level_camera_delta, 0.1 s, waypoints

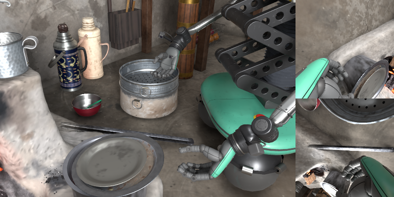R 33 449 1026, -57 -7 -82, -10 99 -1, 34, tips 15 22 124, 21 72 125, 4 71 125, -12 72 122, -28 74 109. L 101 503 533, -95 9 30, 2 -94 34, 38, tips 15 -21 124, 21 -73 125, 4 -74 125, -13 -74 122, -28 -76 109. Camera 668, 1 51 86, 100 -1 0

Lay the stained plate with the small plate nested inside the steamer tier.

R501500499500500500501t500500500i500500500m500500500r500500500l500500500 L498502500519483496499t500500500i500501500m500499501r500501500l499501500
